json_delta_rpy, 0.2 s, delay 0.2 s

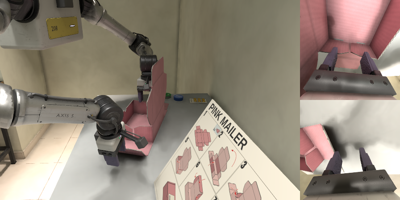R 387 -283 57, 1 26 -97, -4 -97 -26, 49. L 400 117 82, 0 0 -100, -100 4 0, 63. Base. Camera 616 -825 483, -20 90 -38, 98 22 0

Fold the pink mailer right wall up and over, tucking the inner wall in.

{"right": {"position": {"x": 0.7, "y": 18.1, "z": -3.5}, "rotation": {"roll": -7.8, "pitch": 0.1, "yaw": 0.1}, "grip": 0.53}, "left": {"position": {"x": 0.0, "y": -0.2, "z": 2.2}}}
